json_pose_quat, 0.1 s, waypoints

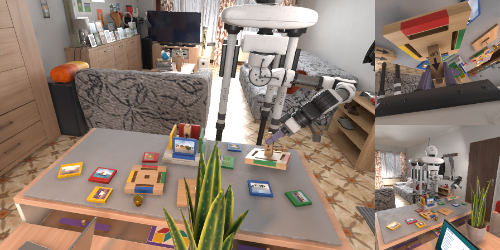R 602 24 132, -6 -62 -79, 90 -38 22, 27. Base. Camera 1383 -184 568, -88 -13 -46, -16 99 3
{"arm": {"position": [0.602, 0.024, 0.132], "rotation": [0.261, 0.806, 0.493, -0.198], "gripper": 0.027}, "base": [0.000, 0.000, 0.000]}

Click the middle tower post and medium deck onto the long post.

{"arm": {"position": [0.594, -0.007, 0.153], "rotation": [0.213, 0.926, 0.299, -0.088], "gripper": 0.000}}
